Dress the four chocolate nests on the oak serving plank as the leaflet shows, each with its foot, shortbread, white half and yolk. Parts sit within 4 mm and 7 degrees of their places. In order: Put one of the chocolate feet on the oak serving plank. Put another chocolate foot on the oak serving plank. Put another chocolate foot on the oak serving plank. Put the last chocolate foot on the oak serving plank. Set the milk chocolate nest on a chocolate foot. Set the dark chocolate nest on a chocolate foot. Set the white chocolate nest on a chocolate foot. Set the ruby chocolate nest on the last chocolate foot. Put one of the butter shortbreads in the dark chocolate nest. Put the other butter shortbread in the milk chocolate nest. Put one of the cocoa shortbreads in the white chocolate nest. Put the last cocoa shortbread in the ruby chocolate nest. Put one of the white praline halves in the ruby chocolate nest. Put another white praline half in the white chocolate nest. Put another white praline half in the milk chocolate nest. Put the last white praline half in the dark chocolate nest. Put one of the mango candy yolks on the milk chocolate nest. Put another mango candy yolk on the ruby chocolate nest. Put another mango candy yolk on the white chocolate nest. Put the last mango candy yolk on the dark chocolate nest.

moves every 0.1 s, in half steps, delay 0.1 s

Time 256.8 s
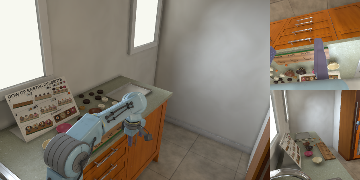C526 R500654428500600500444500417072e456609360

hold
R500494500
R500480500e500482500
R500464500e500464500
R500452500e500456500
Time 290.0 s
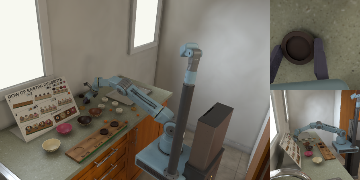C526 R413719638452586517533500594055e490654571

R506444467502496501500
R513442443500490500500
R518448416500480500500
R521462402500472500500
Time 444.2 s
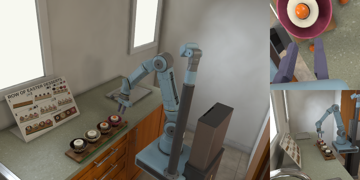C526 R483699564475594475428500569029e542596539

R528548524501478498500
R515538510501486498500
R506526506
R502512501
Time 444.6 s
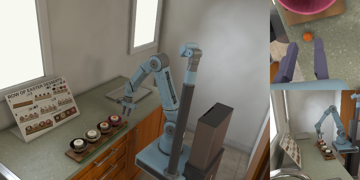C526 R490708570481594472417500556029e537599546

R500504500500500500500
hold
hold
R503506499
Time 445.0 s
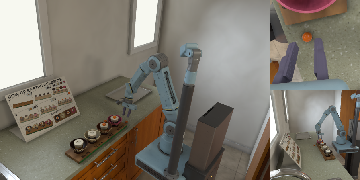C526 R490710570481594472417500556029e536600547

R505514498
R506528497499502502500
R507540495
R507542495
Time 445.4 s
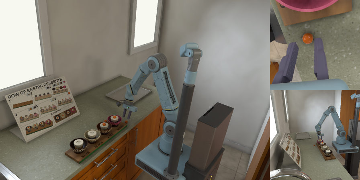C526 R491714570480594472418500557029e535601548

R504534497
R503520499
R504512497
R504506497
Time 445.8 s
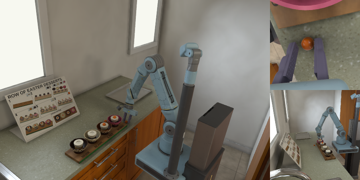C526 R492721569480594471418500557029e531603552

hold
hold
R500500500500500500491
hold
hold
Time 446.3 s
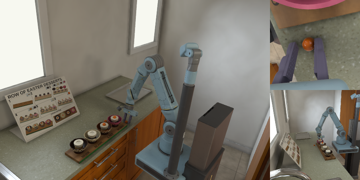C526 R493721569480594472418500557029e531603552

hold
hold
hold
R500494500
R500486500
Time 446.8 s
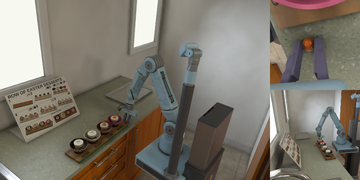C526 R493721569480594471418500557021e531603552

R501470498
R501454498
R500432496
R498416492
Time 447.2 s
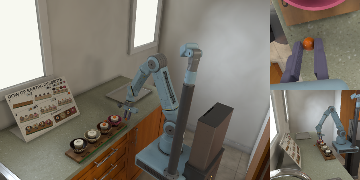C526 R493713569480594471418500557021e535601549

R494408481
R493410471
R492432457
R486460442
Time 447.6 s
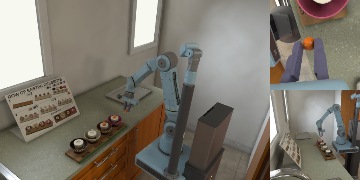C526 R492694564480594472418499557021e547594538

R471482427
R458496418
R444502415
R432502415
